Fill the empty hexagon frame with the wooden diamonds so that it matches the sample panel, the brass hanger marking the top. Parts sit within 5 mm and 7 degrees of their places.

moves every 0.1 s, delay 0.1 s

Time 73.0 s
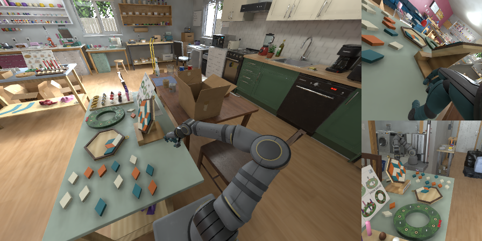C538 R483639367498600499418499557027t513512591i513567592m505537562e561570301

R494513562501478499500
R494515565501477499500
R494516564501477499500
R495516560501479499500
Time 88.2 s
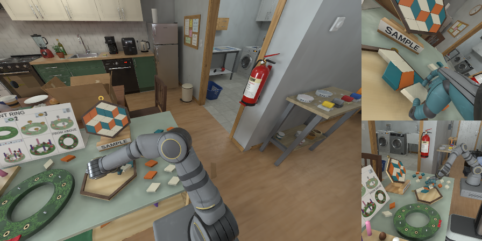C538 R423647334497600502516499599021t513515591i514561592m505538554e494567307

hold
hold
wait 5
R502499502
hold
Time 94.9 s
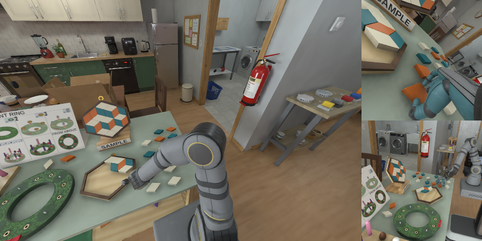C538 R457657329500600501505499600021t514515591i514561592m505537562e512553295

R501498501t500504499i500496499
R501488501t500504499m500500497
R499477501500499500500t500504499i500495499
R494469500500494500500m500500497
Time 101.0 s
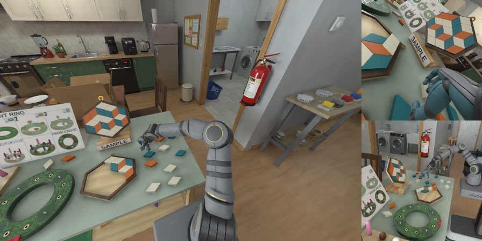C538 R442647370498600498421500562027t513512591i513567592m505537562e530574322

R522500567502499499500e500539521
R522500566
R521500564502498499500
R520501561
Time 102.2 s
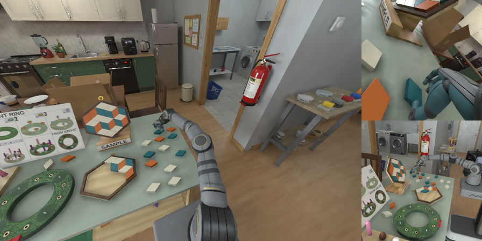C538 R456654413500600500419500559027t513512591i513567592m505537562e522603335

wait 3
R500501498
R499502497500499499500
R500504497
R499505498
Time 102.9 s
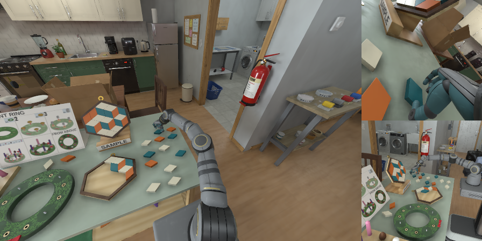C538 R456654413500600500420500559027t513512591i513567592m505537562e522602335

R500507499
R500507500
hold
hold
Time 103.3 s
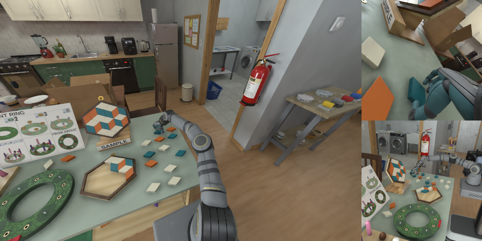C538 R456657412501600500419501559027t513512591i513567592m505537562e522603335

hold
hold
Rt501506500i501495500
hold
Ri501495500
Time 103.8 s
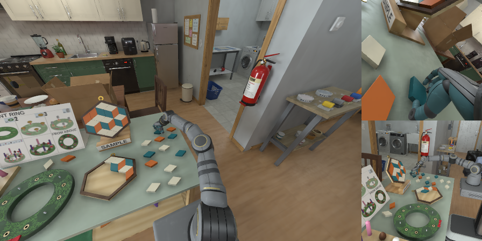C538 R456657413501600500419501559024t513514591i513565592m505537562e522603335

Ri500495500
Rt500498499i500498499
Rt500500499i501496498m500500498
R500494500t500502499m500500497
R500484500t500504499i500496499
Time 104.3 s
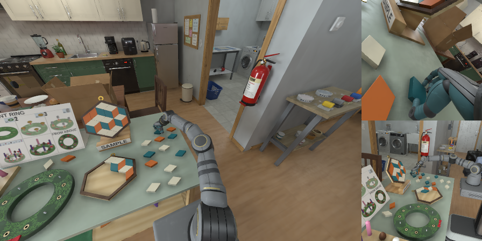C538 R456657413501600500419501559021t514515591i514561592m505537562e522603335

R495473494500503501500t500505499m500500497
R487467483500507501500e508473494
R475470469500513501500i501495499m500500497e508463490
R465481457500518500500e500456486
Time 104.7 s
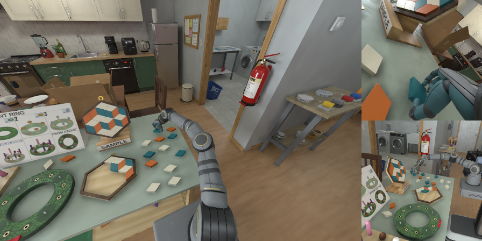C538 R454650411500600500421500561021t514516591i514561592m505537558e523599334

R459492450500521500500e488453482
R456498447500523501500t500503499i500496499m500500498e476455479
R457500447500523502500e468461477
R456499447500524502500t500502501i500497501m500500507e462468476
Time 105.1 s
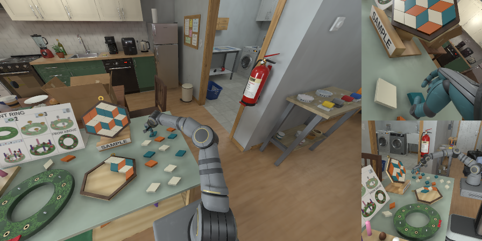C538 R442646396500600500436500577014t514520590i515556591m506537556e521584329

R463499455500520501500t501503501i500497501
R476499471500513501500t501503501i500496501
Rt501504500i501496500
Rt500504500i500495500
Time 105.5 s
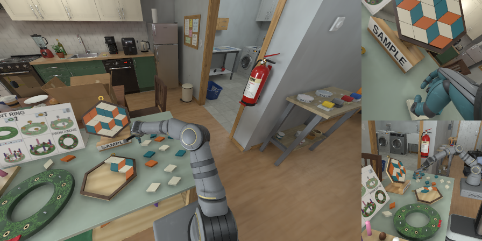C538 R429645380499600501456498590009t514523591i515553591m506537562e510575322

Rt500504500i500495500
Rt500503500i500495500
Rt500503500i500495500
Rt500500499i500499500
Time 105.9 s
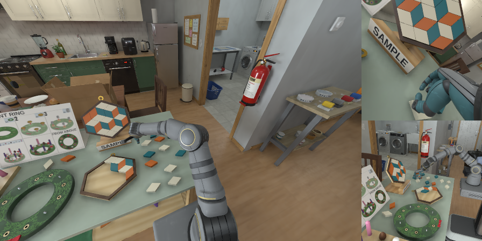C538 R428645379498600501457498590002t515527591i515547592m506537562e509575321

R501497500t500494500i499512500
R501495500t499488501i498516500
R500494500t499486501i498518500
R500496500i499512500
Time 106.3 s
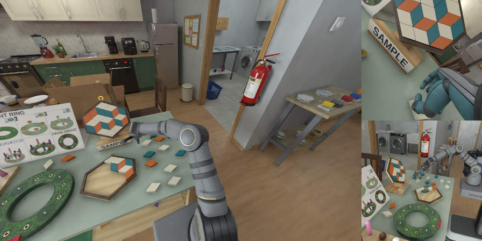C538 R428645379498600501457498590006t514525590i515551592m506537563e509574321

Rt499494499
Ri499503499
hold
hold
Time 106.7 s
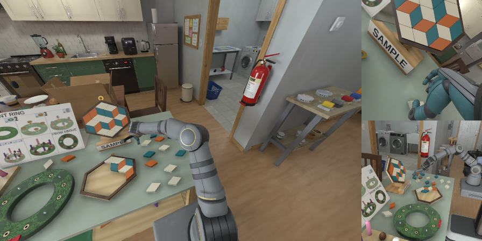C538 R428644379498600501457498590026t513513591i513566591m506537563e509574321

hold
R502489500
R506478501
R520473503
R536476505500500499500
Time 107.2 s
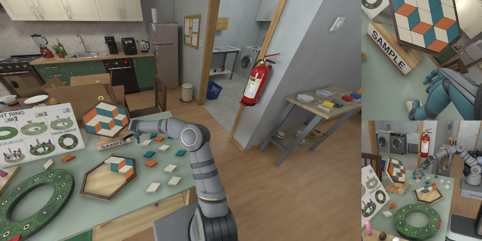C538 R429641379498600501457498590027t513512590i513567591m506537563e510573320

R545485506
R545492506499500498500e530487491
R535498505e524492494
R526499504
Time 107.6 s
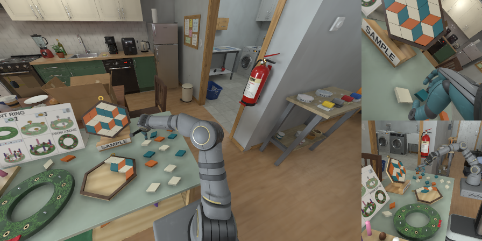C538 R441635381499600501457499590027t513512590i513567591m506537563e519567317

R514499502
R507500501
hold
hold
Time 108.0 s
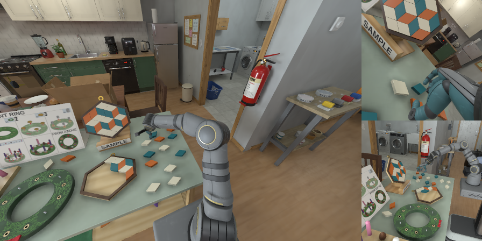C538 R448635382500600500457500590027t513512590i513567591m506537563e523566316

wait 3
R509502505500497500500
R519506511500493500500
R534511519500487500500
R545516525500482500500
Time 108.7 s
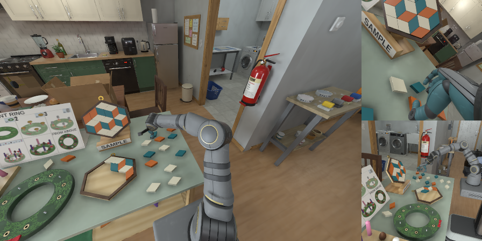C538 R451636384500600500453500588027t513512590i513567591m506537563e525566316

R553518530500479500500e551533517
R556519532500478501500
R555519532500478501500
R552519529500479500500
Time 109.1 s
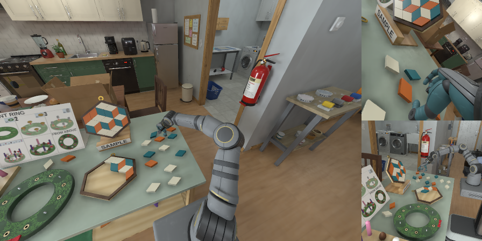C538 R468642394500600500434500575027t513512590i513567591m506537563e540575321

R542522523500483500500
R530525517500488500500
R517524509500493500500
R507519504
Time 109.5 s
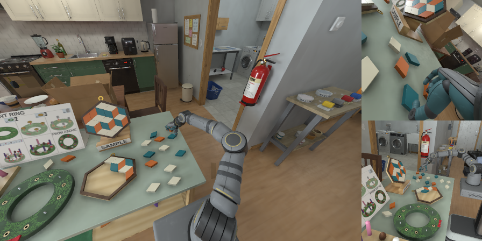C538 R482650401499600500421500561027t513512590i513567591m506537563e550590325

R502511501
hold
hold
R500500500
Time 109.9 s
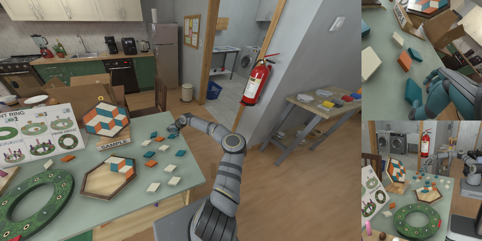C538 R483654402500600500420500560027t513512590i513567591m506537563e551593326

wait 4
R499503499
R498507498500500499500
R498509498
R499509499
hold
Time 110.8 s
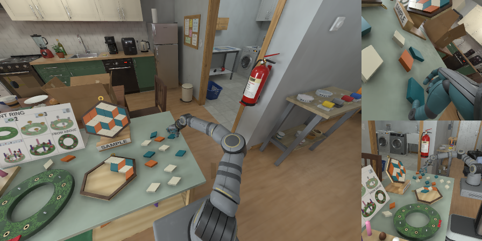C538 R482656401500600500420500560027t513512590i513567591m506537563e550594326

hold
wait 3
Rt500502500i500497500
Rt501504500i501495500
hold
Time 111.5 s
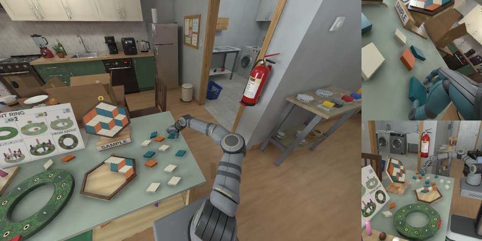C538 R482657401500600500420501560026t513513590i513566591m506537563e550594326

Rt501503500i501495500
Rt500502500i500495500
Rt499498500i499500500
Rt499501499i500498499m500500499
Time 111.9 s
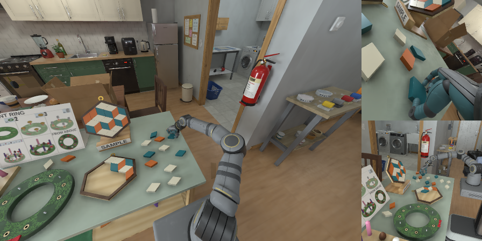C538 R482657401500600500420500560021t514515591i514561591m506537563e550594326

Rt500502499i501497499m500500497
R500498500t500503499i500496499
R500489500m500500497e502500499
R498478498t500503499m500500497e502493496
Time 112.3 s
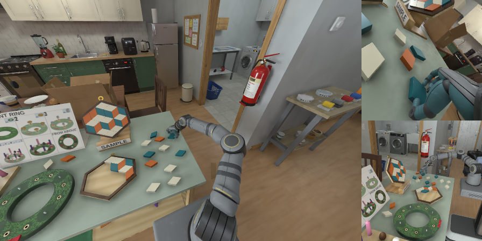C538 R482657401500600500420501560021t513515591i514561591m506537560e550594326

R490469488501505500500i501495499
R480467475500510501500m500500497
R468475461500516501500
R461487452500519501500
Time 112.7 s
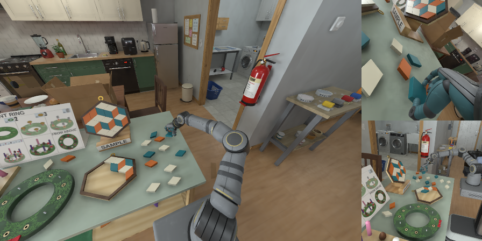C538 R478647397500600500424500565021t514516591i514562592m506537557e550588324

R456497446500521501500m500500498e457438471
R456500444500523501500e446442467
R456500444499523501500
R456499445499523501500
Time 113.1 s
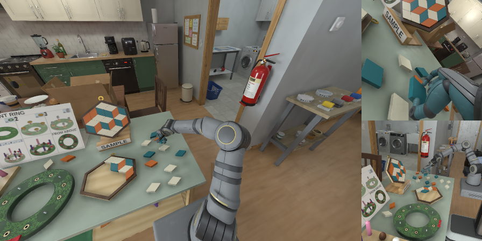C538 R464646379500600501442499581021t514516591i514562592m506537555e538567315

R456499445499523502500
R456499446500524502500
R455499445500524502500e463495486
R455499446500524501500e466502495
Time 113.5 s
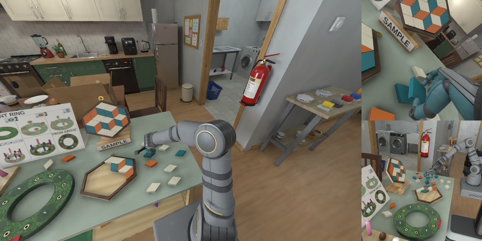C538 R449646360498600501465499594021t514516591i514562592m506537554e520557304

R455499445500523501500e466508502
R456499446499523501500
R457500447499522501500
R460500450499521501500
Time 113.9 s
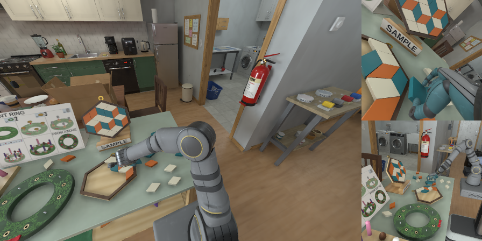C538 R434645342497600501492499600021t514516591i514562592m506537554e508558303

R465500456500518501500
R471501463500515501500
R481506476500510501500
R489509486500506500500
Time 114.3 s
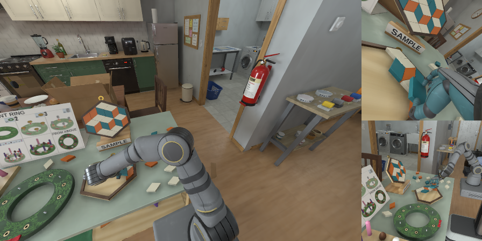C538 R422646327497600502513499599021t514516591i514562592m506537554e495564303

R496508495
hold
hold
R501500501
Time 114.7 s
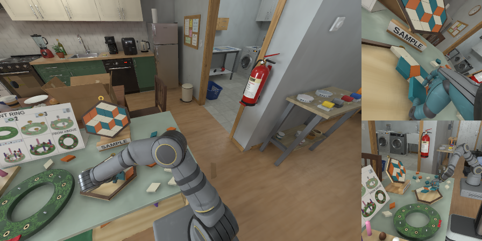C538 R420648325497600502516499599021t514516591i514562592m506537554e490566303

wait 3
R500504500500501500500
R500508500500502500500
R500512501
R500512502
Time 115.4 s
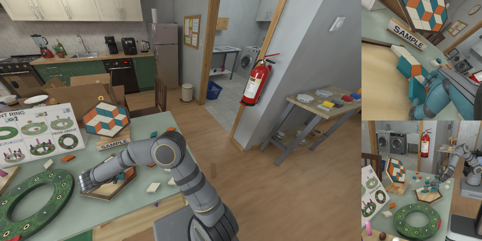C538 R420650325497600502517499598021t514516591i514562592m506537554e490567303

R501509504
R501504504
R501501504
R501500503
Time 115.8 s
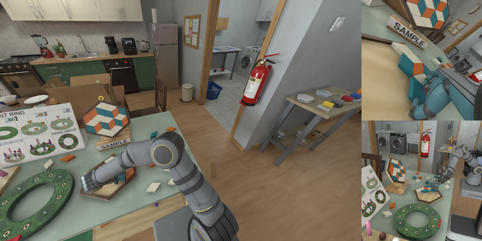C538 R420653326497600502518499598021t514516591i514562592m506537554e488569304

Re502502504
R501500502
hold
hold
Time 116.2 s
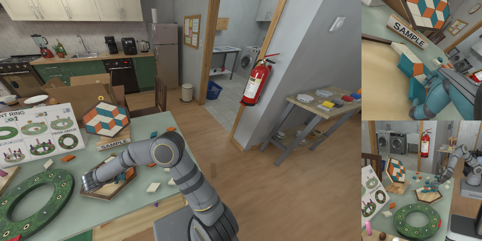C538 R420653326497600502518499598021t514516591i514562592m506537554e489569305

hold
Rt499502500i500496499
Rt500501500i500499500
Rt500499500i500501500
Rt500498500i500502500
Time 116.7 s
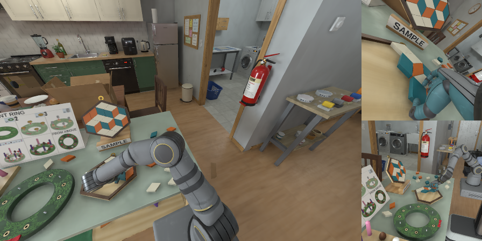C538 R420653326497600502518499598021t513516591i514561592m506537554e489569305

R501499500t500497500i500503500
R502497500t500497500i500505500m500500503
R505489502500499500500m500500505
R511481506500496500500i499502500m500499506
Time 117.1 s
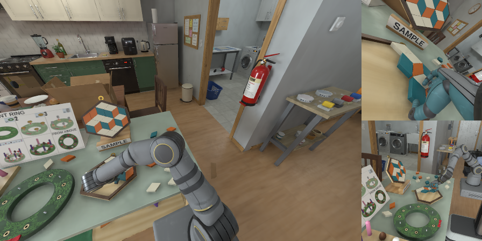C538 R420653326497600502518499598025t513513591i514565592m506537555e489569305

R526481514500489500500m500500505
R542487522500482500500
R556495528500478499500
R561499530500476499500m500500501e554468476
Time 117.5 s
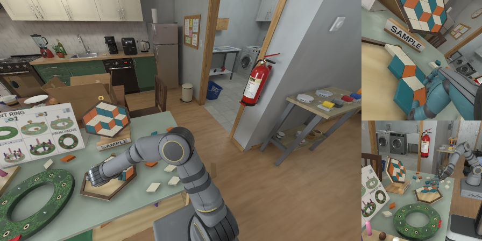C538 R427648330497600502508498600027t514512591i513567592m506537561e498562303

R562500530500475498500
R562500530500475498500
R562500530500475499500
R560501530499476499500
